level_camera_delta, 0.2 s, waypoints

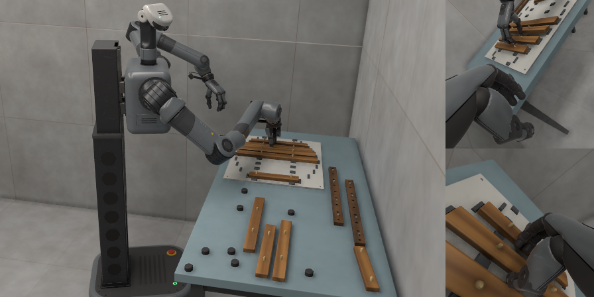R 255 779 1991, 13 99 3, 16 -5 99, 43, tips 15 17 123, 26 76 125, 6 77 125, -14 43 57. L -12 706 2271, -1 100 0, -81 0 58, 40, tips 17 -18 124, 26 -75 124, 6 -75 125, -13 -40 66. Base. Camera 814, 2 38 93, 100 -4 0

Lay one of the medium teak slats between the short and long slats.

R503481491500502501508t500495500i500501500m500504501r500499501 L500500500500500500499t500500500i500500500m500499500r500500500 B500500500
